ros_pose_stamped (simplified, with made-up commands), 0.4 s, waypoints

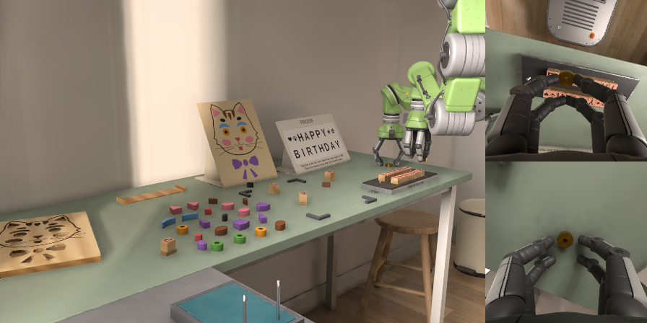R 503 -193 775, 2 -3 -100, 80 59 0, 36, tips 18 -25 147, 18 26 146, -18 26 147, -18 -26 146. L 307 -39 849, 0 0 -100, -19 98 0, 17, tips 19 16 146, 18 -17 146, -18 -5 141, -18 5 141. Base. Camera -468 1358 1170, 74 -63 -22, -65 -76 0
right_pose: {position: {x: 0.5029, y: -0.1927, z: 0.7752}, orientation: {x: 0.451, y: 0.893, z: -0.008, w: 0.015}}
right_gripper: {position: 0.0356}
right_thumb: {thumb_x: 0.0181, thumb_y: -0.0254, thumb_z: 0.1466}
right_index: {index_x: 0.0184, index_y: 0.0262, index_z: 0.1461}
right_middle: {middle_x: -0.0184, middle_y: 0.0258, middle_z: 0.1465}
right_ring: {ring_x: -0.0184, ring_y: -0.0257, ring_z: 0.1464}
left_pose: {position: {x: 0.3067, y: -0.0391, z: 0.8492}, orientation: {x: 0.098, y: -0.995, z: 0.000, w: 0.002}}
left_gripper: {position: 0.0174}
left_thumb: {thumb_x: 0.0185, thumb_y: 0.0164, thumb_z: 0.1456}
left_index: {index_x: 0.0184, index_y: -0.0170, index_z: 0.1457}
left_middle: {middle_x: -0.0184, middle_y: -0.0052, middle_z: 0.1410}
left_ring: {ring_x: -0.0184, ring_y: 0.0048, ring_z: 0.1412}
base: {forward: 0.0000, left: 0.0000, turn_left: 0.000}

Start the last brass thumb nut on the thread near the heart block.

right_pose: {position: {x: 0.5027, y: -0.1925, z: 0.7734}, orientation: {x: 0.455, y: 0.891, z: -0.008, w: 0.014}}
right_gripper: {position: 0.0252}
right_thumb: {thumb_x: 0.0180, thumb_y: -0.0173, thumb_z: 0.1465}
right_index: {index_x: 0.0184, index_y: 0.0192, index_z: 0.1461}
right_middle: {middle_x: -0.0184, middle_y: 0.0178, middle_z: 0.1465}
right_ring: {ring_x: -0.0184, ring_y: -0.0177, ring_z: 0.1464}
left_pose: {position: {x: 0.3081, y: -0.0295, z: 0.8497}, orientation: {x: 0.132, y: -0.991, z: 0.000, w: 0.002}}
left_gripper: {position: 0.0025}
left_thumb: {thumb_x: 0.0185, thumb_y: -0.0082, thumb_z: 0.1337}
left_index: {index_x: 0.0184, index_y: 0.0167, index_z: 0.1277}
left_middle: {middle_x: -0.0184, middle_y: 0.0156, middle_z: 0.1287}
left_ring: {ring_x: -0.0184, ring_y: -0.0166, ring_z: 0.1280}
base: {forward: 0.0001, left: 0.0002, turn_left: 0.000}
